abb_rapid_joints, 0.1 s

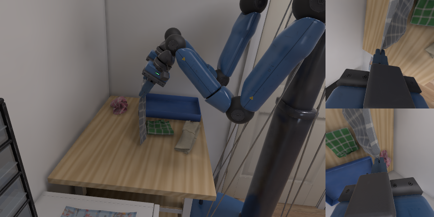R joints -8 9 125 -3 -104 -83, 533 -164 259, 50 2 -87, 87 -1 50, 3. L joints -26 13 118 -12 -104 -70, 534 42 258, 50 -3 -87, -87 0 -50, 2. Torso joints 798. Base. Camera 480 828 583, -3 -90 -44, -100 0 6
T_ROB_R: MoveAbsJ [-7.9,8.5,125.4,-3.1,-104.0,-83.4], vmax, fine, tool0;
T_ROB_R: g_MoveTo 2.6;
T_ROB_L: MoveAbsJ [-26.1,13.5,118.4,-11.6,-103.7,-69.6], vmax, fine, tool0;
T_ROB_L: g_MoveTo 2.0;
Set_torso [797.8];
Set_base [0.0,0.0,0.0];

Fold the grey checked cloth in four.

T_ROB_R: MoveAbsJ [-7.9,8.1,124.9,-3.1,-103.1,-83.4], vmax, fine, tool0;
T_ROB_R: g_MoveTo 3.7;
T_ROB_L: MoveAbsJ [-26.1,13.1,118.0,-11.6,-103.0,-69.5], vmax, fine, tool0;
T_ROB_L: g_MoveTo 3.4;
Set_base [-0.1,0.0,0.0];
